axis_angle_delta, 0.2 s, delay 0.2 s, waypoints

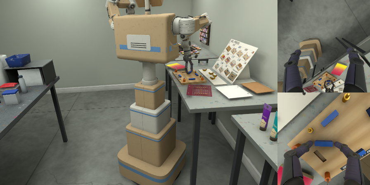R 360 -186 860, -1 -17 -98, -100 7 0, 60, tips 0 -39 146, 0 38 146. L 392 428 1130, 0 0 -100, 99 -12 0, 126, tips 0 75 146, 0 -74 147. Base. Camera -1248 -781 1412, 75 53 -40, 56 -83 -6

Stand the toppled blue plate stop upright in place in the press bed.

right position: 0.0 -0.1 0.1; rotation: 1.00 -0.05 0.01 4.0; thumb: 0.0 -0.1 0.0; index: 0.0 0.0 0.0
left position: 0.0 0.0 0.0; rotation: -0.09 -0.10 -0.99 0.4
base: 0.0 0.0 0.0
